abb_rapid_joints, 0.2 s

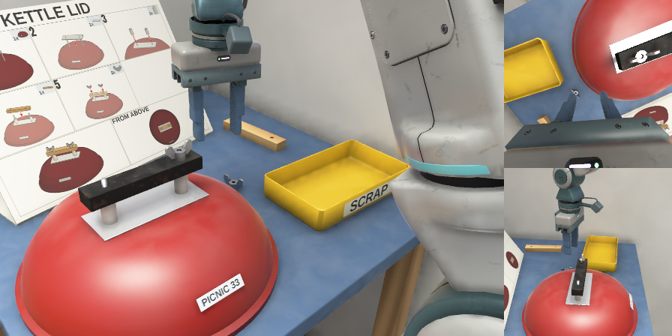R joints -3 24 -27 106 13 54 -13, 510 -150 134, -1 1 -100, 30 95 1, 46. Torso joints 451. Base. Camera 50 234 408, 62 -61 -49, -70 -72 2
MoveAbsJ [-2.7,23.6,-26.8,105.8,13.3,54.2,-12.6], vmax, fine, tool0;
g_MoveTo 45.9;
Set_torso [451.3];
Set_base [0.0,0.0,0.0];

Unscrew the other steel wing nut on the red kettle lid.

MoveAbsJ [-6.4,21.4,-29.3,106.3,12.6,56.0,-1.3], vmax, fine, tool0;
